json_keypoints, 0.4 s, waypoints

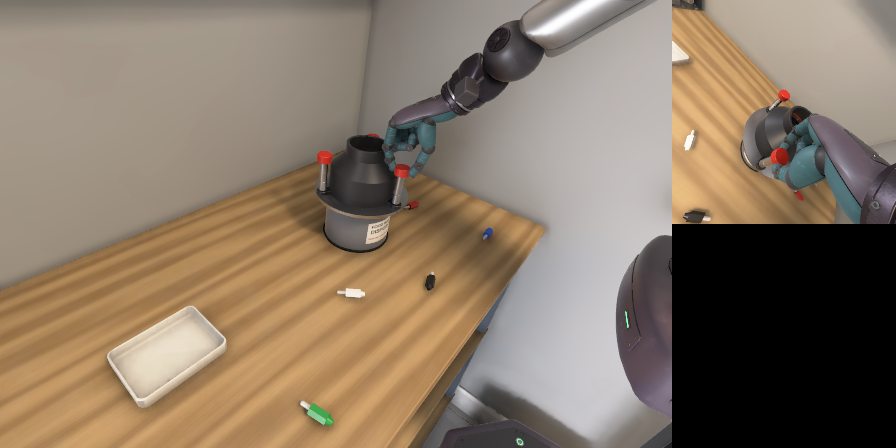R 521 -21 194, 0 0 -100, 100 8 0, 10, tips 15 29 124, 16 65 125, 6 44 64, -10 41 57, -22 41 52. Base. Camera 307 546 483, 42 -70 -58, -82 -56 8
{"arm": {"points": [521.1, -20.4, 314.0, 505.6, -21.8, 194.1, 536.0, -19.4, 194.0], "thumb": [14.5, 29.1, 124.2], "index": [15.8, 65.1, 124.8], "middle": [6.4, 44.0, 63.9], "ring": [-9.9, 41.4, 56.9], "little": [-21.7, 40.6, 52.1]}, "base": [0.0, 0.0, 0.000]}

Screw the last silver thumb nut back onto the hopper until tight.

{"arm": {"points": [521.6, -20.2, 314.4, 511.5, -17.3, 194.5, 530.7, -22.7, 194.4], "thumb": [17.5, 45.5, 119.8], "index": [17.7, 50.0, 119.9], "middle": [6.4, 44.5, 62.8], "ring": [-9.9, 41.9, 56.2], "little": [-21.7, 41.7, 50.9]}, "base": [-0.1, 0.0, 0.000]}
